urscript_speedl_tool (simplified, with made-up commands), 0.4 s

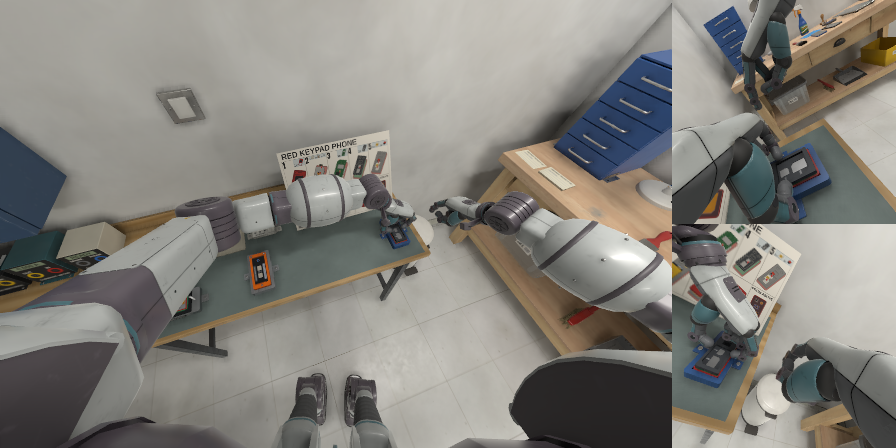R 389 663 438, 0 100 -1, -15 1 99, 0, tips 44 96 117, 40 136 149, 7 50 80. L 230 729 467, 2 100 -7, -93 0 -36, 22, tips 24 -28 133, 25 -87 135, 9 -55 83. Base. Head 2 56. Camera 759, 0 83 56, 100 0 0

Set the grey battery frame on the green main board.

right: speedl(in_tool([0.000, 0.000, 0.000, 0.00, 0.00, 0.00]), a=5)
right: rq_move(254)
right: set_thumb([0.000, 0.000, 0.000])
right: set_index([0.000, 0.000, 0.000])
right: set_middle([0.000, 0.000, 0.000])
left: speedl(in_tool([0.000, 0.000, 0.005, 0.00, 0.00, 0.00]), a=5)
left: rq_move(216)
left: set_thumb([0.000, 0.000, 0.000])
left: set_index([0.000, 0.000, 0.000])
left: set_middle([0.000, 0.000, 0.000])
set_base([0.000, 0.000, 0.000])
set_head([0.00, 0.00])
